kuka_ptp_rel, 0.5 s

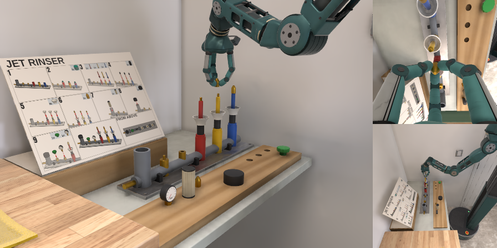R joints -7 34 81 -18 -74 -159, 632 31 235, 7 -5 -100, -96 28 -8, 10, tips 0 -13 152, 13 7 152, -11 6 151. Torso joints 830. Base. Camera -293 673 382, 84 -48 -25, -50 -87 0

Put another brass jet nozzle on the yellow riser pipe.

PTP_REL {A1 2.71, A2 2.21, A3 -3.29, A4 5.52, A5 3.10, A6 -7.48}
GRIP(0.0)
SET_thumb({thumb_x 0.0, thumb_y -1.9, thumb_z 0.8})
SET_index({index_x 4.0, index_y 2.0, index_z 2.5})
SET_middle({middle_x -3.7, middle_y 2.1, middle_z 2.7})
